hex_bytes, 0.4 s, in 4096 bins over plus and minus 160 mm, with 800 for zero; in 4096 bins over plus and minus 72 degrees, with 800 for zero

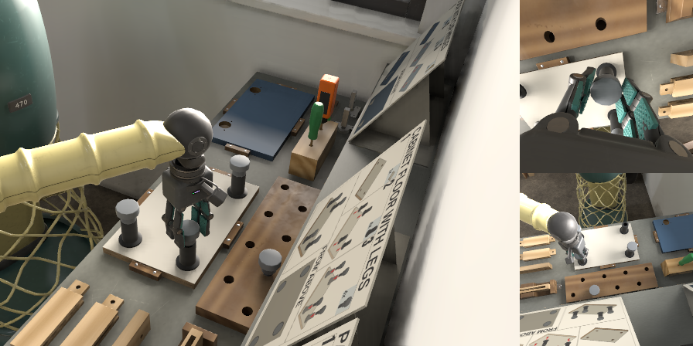R -77 775 757, 0 100 0, -78 0 -63, 45. Camera 894, 5 63 77, 100 -9 0

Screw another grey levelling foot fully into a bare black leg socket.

8007F5805804805CD2AD9
